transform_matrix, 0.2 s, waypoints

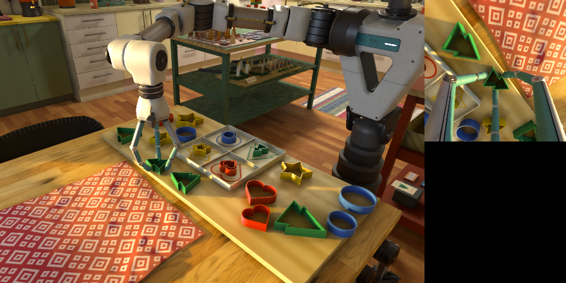R 651 -247 29, 0 0 -100, 51 -86 0, 43, tips 0 -27 199, 23 14 199, -25 14 199. Base. Camera 946 400 503, -52 -70 -50, -80 59 1
matrix: 0.859 0.512 0.002 0.651 0.512 -0.859 -0.003 -0.247 0.000 0.004 -1.000 0.029; gripper: 0.043; thumb: 0.000 -0.027 0.199; index: 0.023 0.014 0.199; middle: -0.025 0.014 0.199
base: 0.000 0.000 0.000

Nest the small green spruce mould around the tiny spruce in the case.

matrix: 0.859 0.512 0.002 0.651 0.512 -0.859 -0.002 -0.247 0.000 0.003 -1.000 0.029; gripper: 0.024; thumb: 0.000 -0.024 0.199; index: 0.021 0.012 0.199; middle: -0.021 0.012 0.200
